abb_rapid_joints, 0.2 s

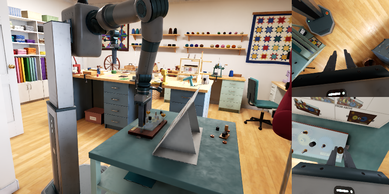R joints 43 97 -114 130 -148 38 121, 150 -512 69, 0 0 -100, -86 -51 0, 25. L joints 117 55 -124 134 -87 72 -118, 439 279 339, 0 0 -100, 21 98 0, 31. Torso joints 926. Base. Camera -433 -1224 442, 63 74 -24, 77 -64 4
T_ROB_R: MoveAbsJ [43.0,97.2,-114.2,129.6,-148.4,38.4,120.6], vmax, fine, tool0;
T_ROB_R: g_MoveTo 25.0;
T_ROB_L: MoveAbsJ [116.6,55.4,-124.0,133.9,-87.2,71.7,-118.4], vmax, fine, tool0;
T_ROB_L: g_MoveTo 30.6;
Set_torso [925.6];
Set_base [0.0,0.0,0.0];

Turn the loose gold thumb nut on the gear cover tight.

T_ROB_R: MoveAbsJ [49.9,97.8,-120.0,129.5,-146.8,38.9,151.3], vmax, fine, tool0;
T_ROB_R: g_MoveTo 0.0;
T_ROB_L: MoveAbsJ [116.6,55.4,-123.9,133.9,-87.1,71.7,-118.4], vmax, fine, tool0;
